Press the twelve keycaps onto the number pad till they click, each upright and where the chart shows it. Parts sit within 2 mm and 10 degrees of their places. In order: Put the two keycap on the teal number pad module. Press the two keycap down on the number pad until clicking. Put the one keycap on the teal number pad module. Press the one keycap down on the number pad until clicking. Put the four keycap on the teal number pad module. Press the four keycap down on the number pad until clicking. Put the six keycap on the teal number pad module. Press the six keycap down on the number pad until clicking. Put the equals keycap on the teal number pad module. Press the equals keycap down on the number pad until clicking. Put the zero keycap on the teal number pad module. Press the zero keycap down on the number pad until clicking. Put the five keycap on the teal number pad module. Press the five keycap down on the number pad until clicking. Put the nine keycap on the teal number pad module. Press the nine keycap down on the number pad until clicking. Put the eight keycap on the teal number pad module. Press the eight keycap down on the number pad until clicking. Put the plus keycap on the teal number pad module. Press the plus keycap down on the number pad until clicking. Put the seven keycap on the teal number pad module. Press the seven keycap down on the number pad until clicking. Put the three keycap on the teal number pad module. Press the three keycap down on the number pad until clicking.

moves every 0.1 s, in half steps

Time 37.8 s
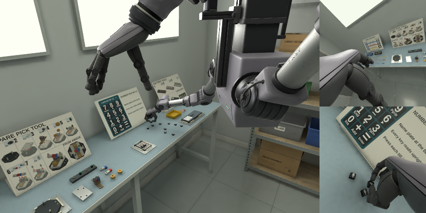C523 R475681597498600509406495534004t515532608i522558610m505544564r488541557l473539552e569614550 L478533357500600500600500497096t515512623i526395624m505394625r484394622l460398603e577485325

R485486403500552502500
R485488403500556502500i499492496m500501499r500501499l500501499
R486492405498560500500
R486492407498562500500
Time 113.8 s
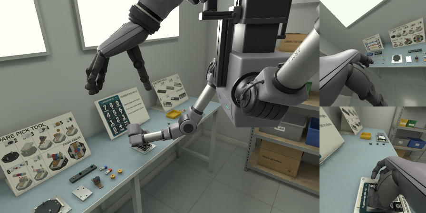C523 R463683534473589537580499560014t513525611i523565610m505544574r489540566l473537559e533629486 L478533357500600500600500497096t515512623i526395624m505394625r484394622l460398603e577485325

R529472525502504502500t502502498
R553478545503506506500
R573488559503510506500t502502498
R588492571500512504500
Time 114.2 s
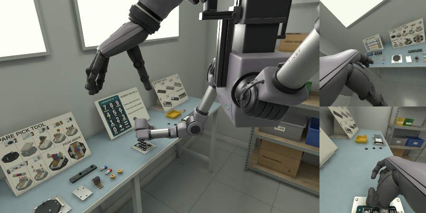C523 R476678544472587540583501556011t515528609i523565610m505544574r489540566l473537559e544634491 L478533357500600500600500497096t515512623i526395624m505394625r484394622l460398603e577485325

R593494578498512502500
R595496582496512498500
R595500580491512495500
R595502580487512491500
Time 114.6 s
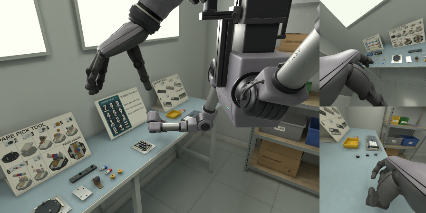C523 R496678561476589538588503548011t515528609i523565610m505544574r489540566l473537559e561636507 L478533357500600500600500497096t515512623i526395624m505394625r484394622l460398603e577485325

R597504582485512490500
R595506582482512486500
R595508582478512484500
R596510584472514483500
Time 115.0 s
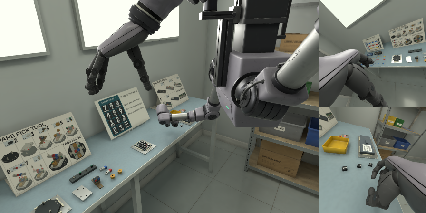C523 R517680578488596527592500540011t515528609i523565610m505544574r489540566l473537559e576630529 L478533357500600500600500497096t515512623i526395624m505394625r484394622l460398603e577485325

R596512584470514481500
R582514574470512481500
R569520559470510483500
R547526541477506488500
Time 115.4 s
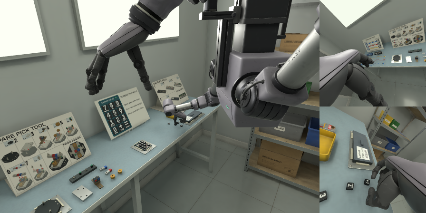C523 R534684592502600506594496533011t515528609i523565610m505544574r489540566l473537560e582616548 L478533357500600500600500497096t515512623i526395624m505394625r484394622l460398603e577485325

R529528523487504493500
R513528509494502497500
R504522502
R498516500
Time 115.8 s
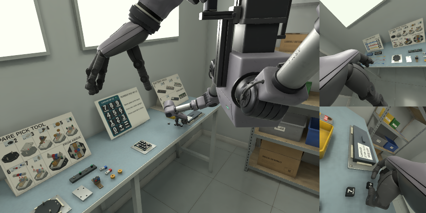C523 R537689594504600502595496532011t515528609i523565610m505544574r489540566l473538560e580616548 L478533357500600500600500497096t515512623i526395624m505394625r484394622l460398603e577485325

R500512500
R500508500
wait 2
Rt500499500
Rt500503500i500496500
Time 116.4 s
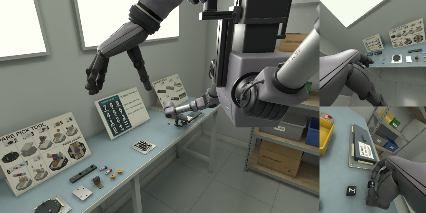C523 R537690594504600502595496532011t515528609i522565610m505544574r489540566l473538560e579617547 L478533357500600500600500497096t515512623i526395624m505394625r484394622l460398603e577485325

Rt500504500i499495500
R500498500t500505500i499495500
Ri500495500
Rt500502500
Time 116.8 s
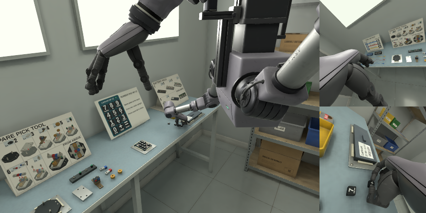C523 R537690594504600502595496532004t515532609i522559610m505544574r489540566l473537560e579617547 L478533357500600500600500497096t515512623i526395624m505394625r484394622l460398603e577485325

Rt500498499i500499499
Rt501501498i500497498m500500499l500500499
Rt501503498i500497498m500500497r500500497l500500498
Rt501504498i500496498l500500497
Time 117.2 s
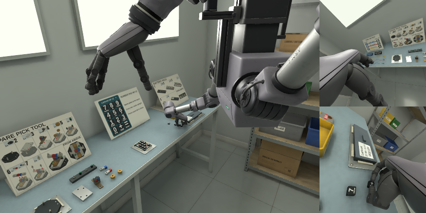C523 R537690594504600502595496532004t516531608i522558609m505544572r489540564l473538558e579617547 L478533357500600500600500497096t515512623i526395624m505394625r484394622l460398603e577485325

Rt500505499i499495498m500500497r500500497
R500494500m500500497r500500497l500500498
R500482500t500506498i499494497m500500497l500500498
R493472493500494500500t501508497i500493497m500500497r500500497l500500498
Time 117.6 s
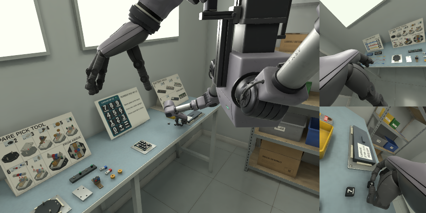C523 R537687594504600502594496532004t515531609i522557609m505544568r489540561l473538555e580616548 L478533357500600500600500497096t515512623i526395624m505394625r484394622l460398603e577485325

R484468482500486500500m500500497r500501497l500500498
R468472461500470500500
R449476441500454500500m500500497r500501498l500501498
R433482421500440500500
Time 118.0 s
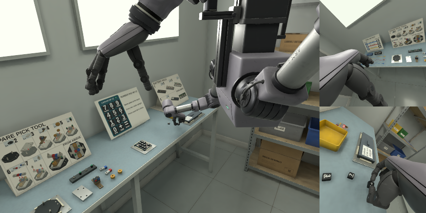C523 R529682584503600503583496556004t515532609i522557610m505544565r488541557l473538553e583618546 L478533357500600500600500497096t515512623i526395624m505394625r484394622l460398603e577485325

R422482408500430502500
R417486406500428502500m500501498r500501499l500501499
R415488405500424502500
R415492403500424502500
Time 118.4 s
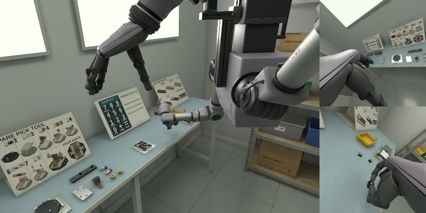C523 R511678565500600504544497590004t515532609i522557610m505545563r488542556l472539552e581630528 L478533357500600500600500497096t515512623i526395624m505394625r484394622l460398603e577485325

R415494403502424502500t501507497r500501499l500501499
R413496403500424502500
R413500405500426502500
R415502407500426502500
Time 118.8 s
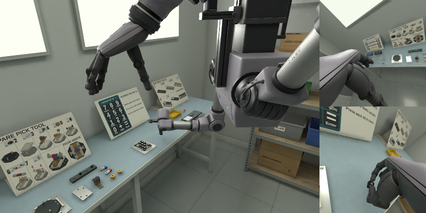C523 R493678545498600504491496600004t515532609i522557610m505545563r488543556l472540551e578638507 L478533357500600500600500497096t515512623i526395624m505394625r484394622l460398603e577485325

R413504403500424502500
R420508410498430504500
R429512421498438504500
R447518439498452502500
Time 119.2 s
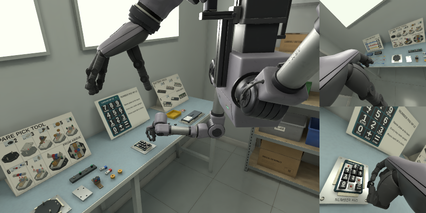C523 R478680528496600502447496585004t515532609i522557610m505545563r488543556l472540551e574639493 L478533357500600500600500497096t515512623i526395624m505394625r484394622l460398603e577485325

R461524458498466502500
R479522476498482502500
R493512491
hold
